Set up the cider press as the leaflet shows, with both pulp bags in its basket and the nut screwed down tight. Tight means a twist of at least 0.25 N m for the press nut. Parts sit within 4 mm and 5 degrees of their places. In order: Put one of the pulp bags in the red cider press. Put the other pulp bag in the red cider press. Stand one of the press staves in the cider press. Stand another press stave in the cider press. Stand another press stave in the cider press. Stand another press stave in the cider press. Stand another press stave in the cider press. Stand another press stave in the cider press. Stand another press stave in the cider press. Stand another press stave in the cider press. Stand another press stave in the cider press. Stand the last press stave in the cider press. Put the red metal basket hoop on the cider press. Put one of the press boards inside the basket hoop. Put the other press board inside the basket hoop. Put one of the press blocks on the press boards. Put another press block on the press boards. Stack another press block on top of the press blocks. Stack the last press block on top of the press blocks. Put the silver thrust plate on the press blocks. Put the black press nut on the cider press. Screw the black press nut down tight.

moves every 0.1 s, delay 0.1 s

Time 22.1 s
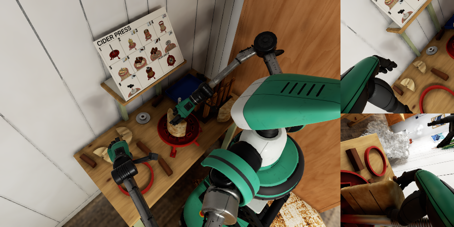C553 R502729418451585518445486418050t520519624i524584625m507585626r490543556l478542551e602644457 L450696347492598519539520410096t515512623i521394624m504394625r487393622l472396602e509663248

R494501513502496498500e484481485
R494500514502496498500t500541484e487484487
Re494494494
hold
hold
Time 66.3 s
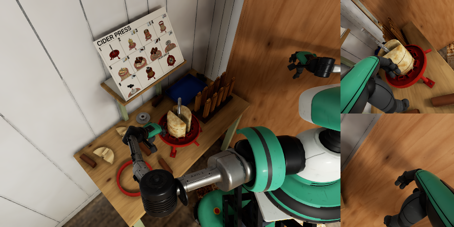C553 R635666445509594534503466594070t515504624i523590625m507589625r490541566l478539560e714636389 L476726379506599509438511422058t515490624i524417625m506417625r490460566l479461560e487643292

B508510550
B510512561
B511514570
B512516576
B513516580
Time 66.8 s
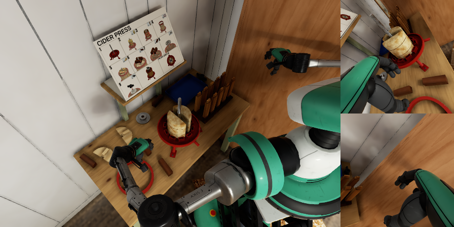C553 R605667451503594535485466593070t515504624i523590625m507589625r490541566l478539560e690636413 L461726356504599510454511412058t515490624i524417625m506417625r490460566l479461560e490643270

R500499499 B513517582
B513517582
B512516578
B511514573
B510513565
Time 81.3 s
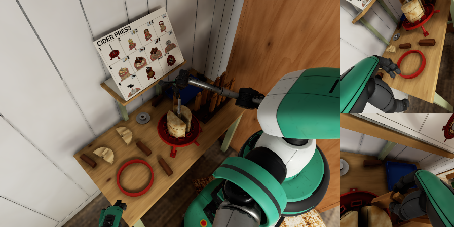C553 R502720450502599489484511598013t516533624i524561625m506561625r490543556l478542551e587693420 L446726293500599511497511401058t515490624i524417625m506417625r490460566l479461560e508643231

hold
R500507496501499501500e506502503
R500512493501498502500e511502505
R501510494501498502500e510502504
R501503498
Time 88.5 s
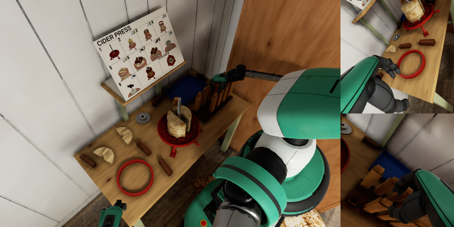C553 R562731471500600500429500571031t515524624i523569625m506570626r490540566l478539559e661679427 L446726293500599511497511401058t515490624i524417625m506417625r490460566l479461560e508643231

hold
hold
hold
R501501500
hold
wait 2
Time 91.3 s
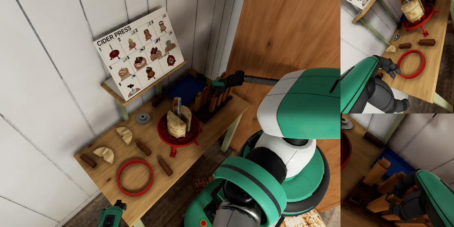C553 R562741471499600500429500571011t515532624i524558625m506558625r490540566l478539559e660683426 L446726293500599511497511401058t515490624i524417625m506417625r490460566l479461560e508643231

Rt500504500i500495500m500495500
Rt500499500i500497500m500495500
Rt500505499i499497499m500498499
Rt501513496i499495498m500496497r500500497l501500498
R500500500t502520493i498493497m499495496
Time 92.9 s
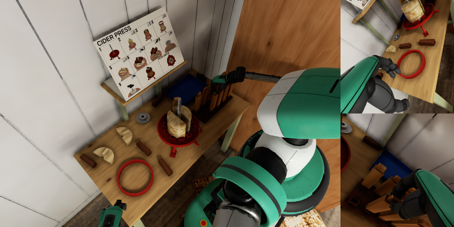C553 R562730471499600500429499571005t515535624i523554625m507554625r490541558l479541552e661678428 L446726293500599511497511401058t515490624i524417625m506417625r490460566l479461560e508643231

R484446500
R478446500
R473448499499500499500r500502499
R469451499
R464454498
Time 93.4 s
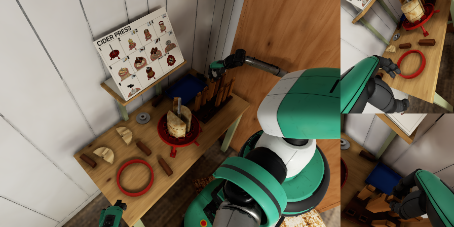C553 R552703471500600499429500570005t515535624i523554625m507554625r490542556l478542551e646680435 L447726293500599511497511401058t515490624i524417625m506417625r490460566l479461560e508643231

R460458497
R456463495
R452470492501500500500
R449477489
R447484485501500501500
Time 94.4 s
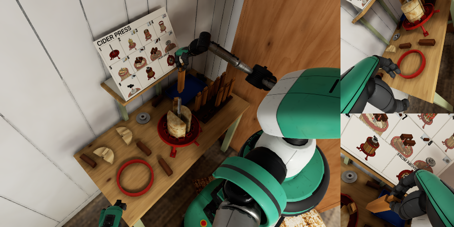C553 R503676458498600501429498571005t515535624i523554625m507554625r490543556l478542551e594671436 L446726293500599511497511401058t515490624i524417625m506417625r490460566l479461560e508643231

R465496476
R474513480
R482529483
R489544487500500500500
R495552490499500499500
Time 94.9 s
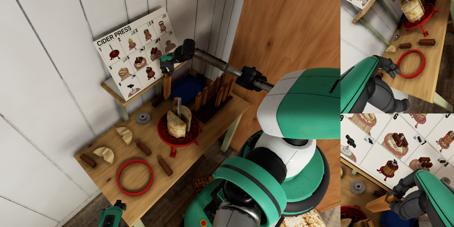C553 R489682447497600502429496570005t515535624i523554625m507554625r490543556l478542551e585674431 L446726293500599511497511401058t515490624i524417625m506417625r490460566l479461560e508643231

R500556492499500498500t502518494i499492497
R503555494499500498500
R504549496e512519497
R504540498499500499500
R503527499500500499500
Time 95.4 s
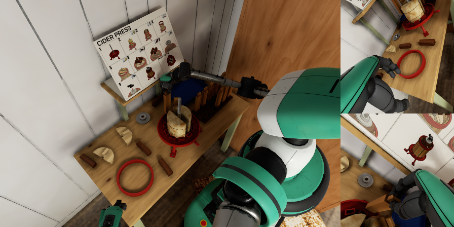C553 R489708444500600501429499570005t516535624i525554625m507555625r490543556l478542551e590684428 L446726293500599511497511401058t515490624i524417625m506417625r490460566l479461560e508643231

R502513500
hold
hold
hold
R501506497
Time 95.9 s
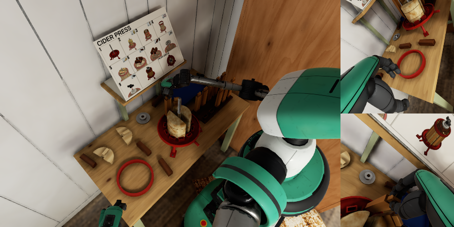C553 R490713444501600501429500570005t516535624i525554625m507555625r490543556l478542551e591686428 L446726293500599511497511401058t515490624i524417625m506417625r490460566l479461560e508643231

R502511495500501500500
R502510496
hold
hold
hold
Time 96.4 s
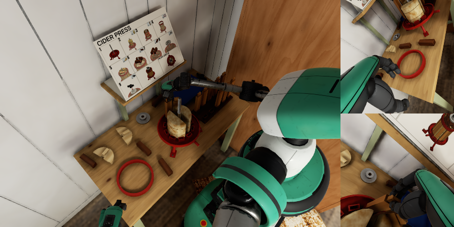C553 R490717442501600501430500571005t516535624i525554625m507555625r490543556l478542551e592687427 L446726293500599511497511401058t515490624i524417625m506417625r490460566l479461560e508643231

hold
R501500501
R501501501500500501500
R501503501
R501503500
R500504500t503518494
R500504500
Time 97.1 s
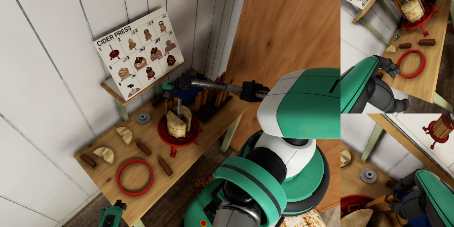C553 R490718443500600501430499571005t516535624i525554625m507555625r490543556l478542551e592688427 L446726293500599511497511401058t515490624i524417625m506417625r490460566l479461560e508643231

R500505499
R500505500
R500506500
R500506500
R500506500
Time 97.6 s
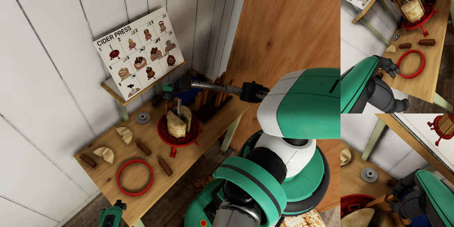C553 R490721443500600501430499571005t516535624i525555625m507555625r490543556l478542551e593689426 L446726293500599511497511401058t515490624i524417625m506417625r490460566l479461560e508643231

R500505500
R501505500
R501504499
hold
hold
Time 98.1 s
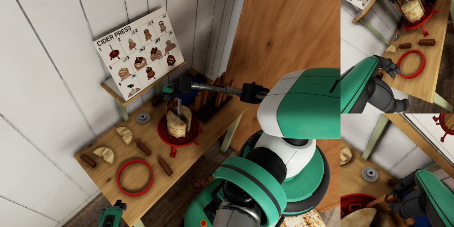C553 R490723442499600501430499571005t516535624i525555625m507555625r490543556l478542551e593690426 L447726293500599511497511401058t515490624i524417625m506417625r490460566l479461560e508643231

hold
R500500500500500500500
hold
hold
hold
R500499500
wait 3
Rt502517494
R500500500t501508498i499496499m499496499
Rt500499500i500501500m500501500
hold
Rt500499500i500502500m500502500
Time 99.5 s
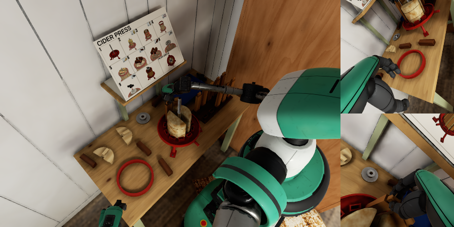C553 R490723442499600501430499571009t516533625i525556626m507556625r490543556l478542551e593690426 L446726293500599511497511401058t515490624i524417625m506417625r490460566l479461560e508643231

Rt500498500i500502500m500502500
Rt500497500i500503500m500503500
Rt500491500i500510500m500510500r500498503l500499503
Rt499494500i499510500r500498506
Rt499497500i499507500r500500505l501497504
Rm499503500r500500503l501498503
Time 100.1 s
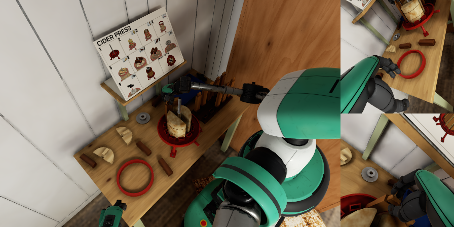C553 R490723442499600501430499571026t515526625i524567626m507566626r490541561l478540555e593690426 L446726293500599511497511401058t515490624i524417625m506417625r490460566l479461560e508643231

Rr500500502l501499503
Rr500500502l500500502
R501496500r500500502l500500502
R501490500r500500502l500500502
R501484501
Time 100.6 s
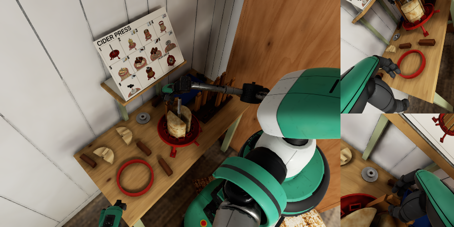C553 R490721442499600501430499571026t515526625i524567626m506568626r490541564l479539558e593690426 L446726293500599511497511401058t515490624i524417625m506417625r490460566l479461560e508643231

R501482501500500499500r500499501
R507483502r500499501l500500501
R514485503
R527489507499500500500r500500501
R539491510499500499500
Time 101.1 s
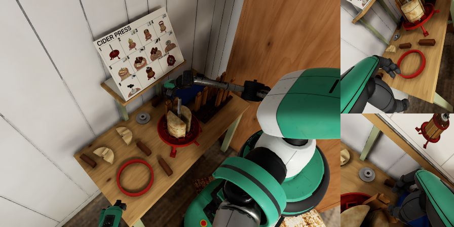C553 R496714444500600501429499571026t515526625i524567626m506568626r490540566l478539560e597688429 L446726293500599511497511401058t515490624i524417625m506417625r490460566l479461560e508643231

R548493513
R553495514498500499500
R555499515498500498500e552498511
R555501516498500498500e554494509
R555503517498500498500
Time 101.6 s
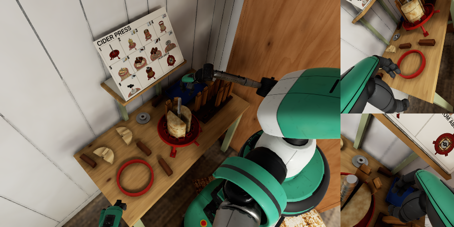C553 R522712451502600499430502571026t515526625i524567626m506568626r490541566l478539560e621688435 L446726293500599511497511401058t515490624i524417625m506417625r490460566l479461560e508643231

R554504518498500498500
R553507520498499498500
R551511522498499498500
R548516526498500497500
R544520529498500497500
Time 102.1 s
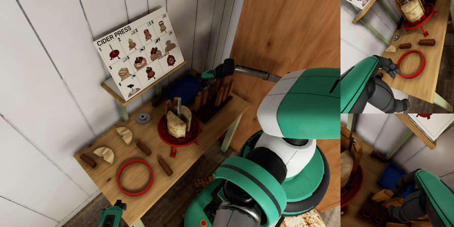C553 R548717462504600496429506570026t515526625i524567626m506568626r490541566l478539560e647681434 L447726293500599511497511401058t515490624i524417625m506417625r490460566l479461560e508643231

R542521531497500497500
R543519530497500498500
R542518529498500498500
R539518528498500498500
R527519525498500498500
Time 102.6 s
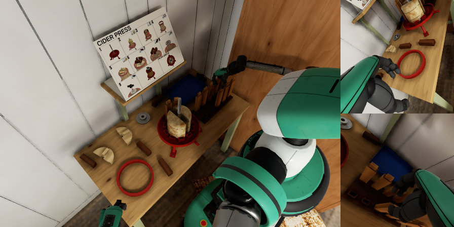C553 R571728478509599491430512570026t515526625i524567626m506568626r490541566l478539560e662670431 L447726293500599511497511401058t515490624i524417625m506417625r490460566l479461560e508643231

R514518519
R504514511499500499500
R500507505
hold
hold
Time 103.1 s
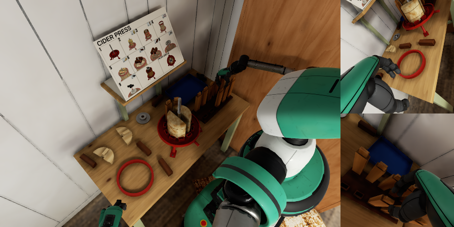C553 R573732482510599490430514570026t515526625i524567626m506568626r490541566l478539560e661672431 L446726293500599511497511401058t515490624i524417625m506417625r490460566l479461560e508643231

R500500499
R500509500t500496500i500504500m500503500
R500519500500500501500
R501526500t500497500m500503500
R501526499
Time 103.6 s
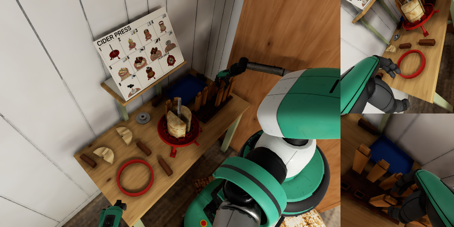C553 R573739482509599490430514570033t515523625i524571626m506571626r490541566l478539560e660674430 L446726293500599511497511401058t515490624i524417625m506417625r490460566l479461560e508643231

R500524500
R500520500
R500512500
hold
R500500500
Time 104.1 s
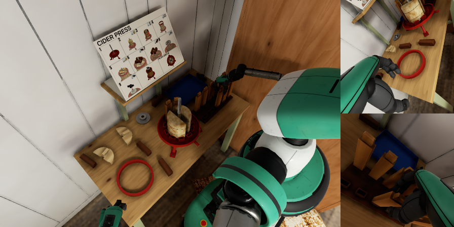C553 R573747482509599490430514570034t515523625i524571626m506571626r490541566l478539560e659678429 L446726293500599511497511401058t515490624i524417625m506417625r490460566l479461560e508643231

hold
Rt500504500i500496500m500497500
R500500500t500506500i500494500m500494500
Rt500506500i500494500
Rt500505500i500494500m500494500
Rt500505500i500494500m500494500
Rt500504500i500494500m500494500
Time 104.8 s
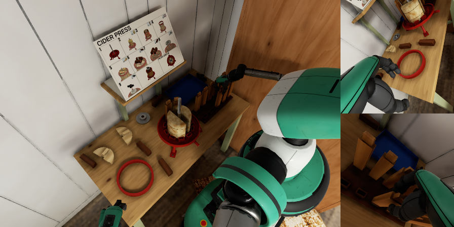C553 R573747482509599490430513570019t515530625i524563626m506564626r490541566l478539560e659678429 L446726293500599511497511401058t515490624i524417625m506417625r490460566l479461560e508643231

Ri500494500m500494500
Rt500505499i499497499m500498499
Rt501512497i499495498m500496498r500500498l501501498
Rt502519494i498493497m500494496r500500497
Rt502519493i499492497m500493496l501500497
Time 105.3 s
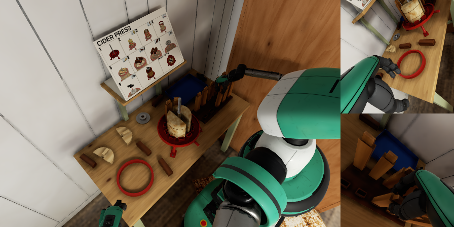C553 R573747482509599490430513570015t515531625i524560626m506561626r490541565l479539559e659678429 L446726293500599511497511401058t515490624i524417625m506417625r490460566l479461560e508643231

Rt502519494i498490497m499491496r500500497l500500497
Rr500500497
Rl500500498
Rr500500497l501501498
R500498500
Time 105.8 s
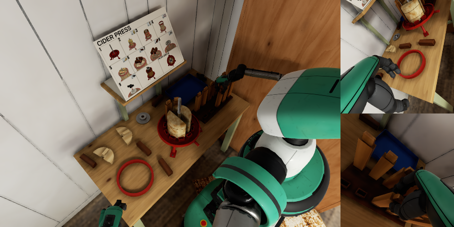C553 R573747482509599490430513570013t515532625i523560626m506560625r490540561l479540555e659678429 L446726293500599511497511401058t515490624i524417625m506417625r490460566l479461560e508643231

R500491500r500501497l500501498
R500482500
R499469500r499501498l500500498
R498459499
R494450497500499500500
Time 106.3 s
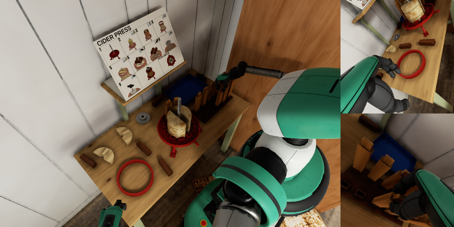C553 R573738482509599490430513570013t515532625i523560626m506560625r490541557l479541552e661673430 L446726293500599511497511401058t515490624i524417625m506417625r490460566l479461560e508643231

R489446494500497500500i499489496r500501499l500501499
R484445492500496500500e494490507
R481446491500495500500
R478448489500495500500
R476449487499494500500
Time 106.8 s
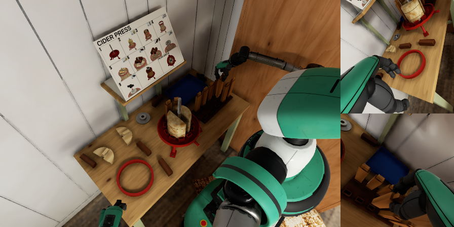C553 R566712479509599491426513566013t515532625i524560626m506560625r490542556l478542551e657669434 L446726293500599511497511401058t515490624i524417625m506417625r490460566l479461560e508643231

R473450486499494500500
R471452484500493500500
R469455483500493500500
R468457482500493500500
R465459480500493500500
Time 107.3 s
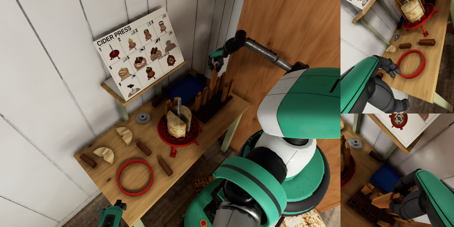C553 R552687471510599492418513556013t515532625i524560626m506560625r490542556l478542551e639671440 L446726293500599511497511401058t515490624i524417625m506417625r490460566l479461560e508643231

R463461478500493500500
R461464477500493500500
R459469475500493501500
R456475473500493501500
R454481472500493501500
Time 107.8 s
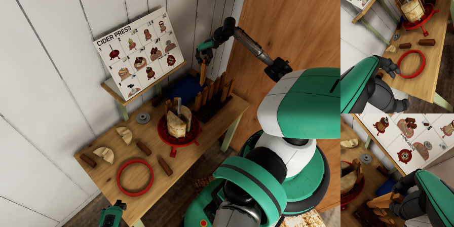C553 R530668458511599494411512545013t515532625i524560626m506560625r490542556l478542551e615667443 L446726293500599511497511401058t515490624i524417625m506417625r490460566l479461560e508643231

R452488471500493501500
R452495470500493501500
R452504470500493501500
R452510471500493501500
R453517473501494501500e469499487
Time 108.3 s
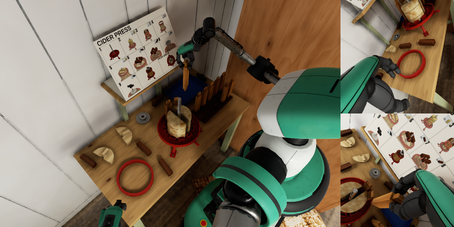C553 R508666444511599495407512534013t515532625i524560626m506560625r490542556l478542551e593663438 L446726293500599511497511401058t515490624i524417625m506417625r490460566l479461560e508643231

R455523474501494501500
R459531477500494501500
R463537479500494501500
R470545483500495501500
R476550487501495501500
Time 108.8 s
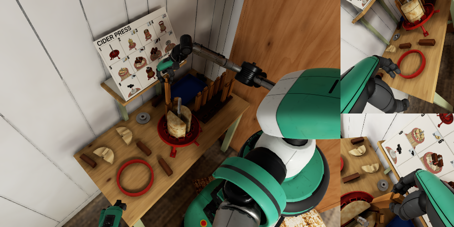C553 R487681432512599497404512524013t515532625i524560626m506560625r490542556l478542551e581667430 L446726293500599511497511401058t515490624i524417625m506417625r490460566l479461560e508643231

R485554493501495501500
R492556497500496501500
R500557501500497501500
R504553504500497501500
R507543505e514517500
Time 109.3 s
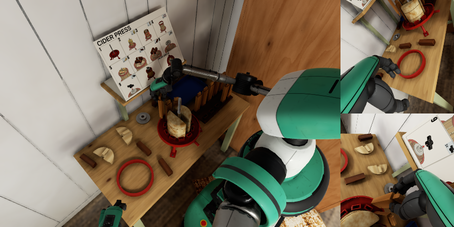C553 R481708429511599498402511517013t515532625i524560626m506560625r490542556l478542551e583679427 L446726293500599511497511401058t515490624i524417625m506417625r490460566l479461560e508644231

R507532505500498500500
R505517503
hold
hold
hold
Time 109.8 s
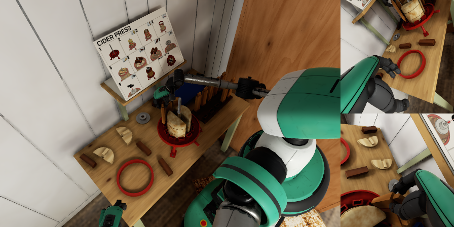C553 R483720431511599498402511515013t515532625i524560626m506560625r490542556l478542551e586682427 L446726293500599511497511401058t515490624i524417625m506417625r490460566l479461560e508643231

R503505499500501501500
R505511498499502501500
R504510498
hold
hold
